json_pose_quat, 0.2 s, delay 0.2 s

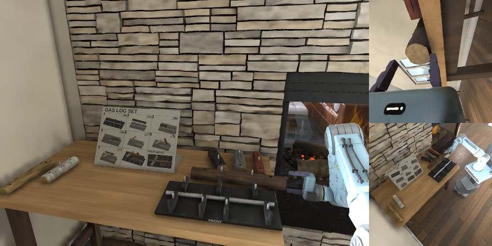R 319 -462 -3, 94 33 0, 0 0 -100, 72. Base. Camera 189 520 615, 52 -78 -33, -84 -55 -2
{"arm": {"position": [0.319, -0.462, -0.003], "rotation": [0.577, -0.576, 0.409, -0.408], "gripper": 0.072}, "base": [0.000, 0.000, 0.000]}

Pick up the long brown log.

{"arm": {"position": [0.349, -0.452, -0.003], "gripper": 0.032}, "base": [0.000, 0.000, -0.001]}
